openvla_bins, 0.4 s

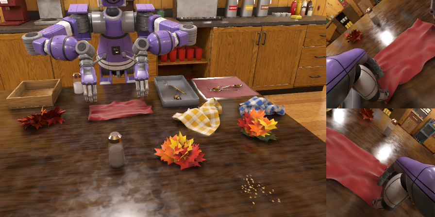R -313 -50 1149, 0 90 43, 24 42 -88, 31, tips 15 24 124, 21 70 125, 4 70 125, -12 71 121. L -109 -73 1198, 1 90 43, -12 -43 89, 30, tips 15 -24 124, 21 -70 126, 4 -70 125, -13 -71 121. Base. Camera 1258, 0 -90 -44

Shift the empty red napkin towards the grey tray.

128 141 132 128 128 128 83 128 128 128 128 128 128 128 128 128 128 128 128 127 141 133 128 128 128 81 128 128 128 128 128 128 128 128 128 128 128 128 128 128 128
